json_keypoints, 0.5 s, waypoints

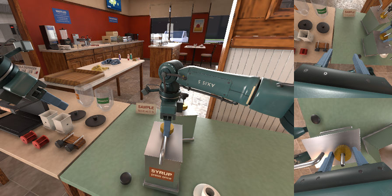R 511 20 186, 0 -1 -100, 100 0 0, 59. L 399 348 314, 57 -19 -80, -30 -95 1, 64. Base. Head 11 26. Camera 119 18 497, 88 17 -44, 19 -98 0
{"right": {"points": [511.6, 20.9, 305.7, 471.9, 19.8, 185.8, 550.5, 20.1, 185.6]}, "left": {"points": [330.6, 370.2, 410.3, 386.4, 307.3, 314.9, 411.7, 387.8, 313.9]}, "base": [0.0, 0.0, 0.000], "head": [0.195, 0.460]}

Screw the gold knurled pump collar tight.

{"right": {"points": [511.5, 20.8, 305.7, 496.9, 7.1, 185.9, 525.3, 33.2, 185.6]}, "left": {"points": [330.6, 370.1, 410.3, 386.4, 307.3, 314.8, 411.7, 387.7, 313.9]}, "base": [0.0, 0.2, 0.000]}
